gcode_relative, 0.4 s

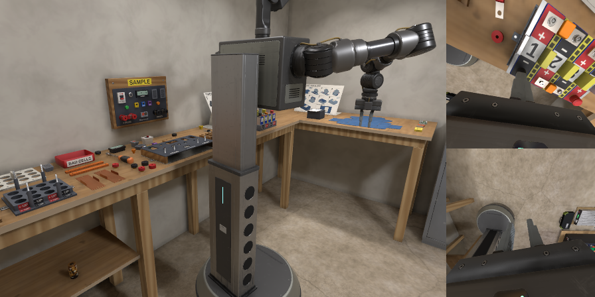R 500 -291 1033, 0 0 -100, 38 -92 0, 27. L 602 471 988, 0 0 -100, 91 41 0, 0. Base. Camera -880 -800 1321, 63 71 -30, 75 -66 0

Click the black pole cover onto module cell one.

T2 G91 G1 X-0.6 Y0.2 Z-7.8
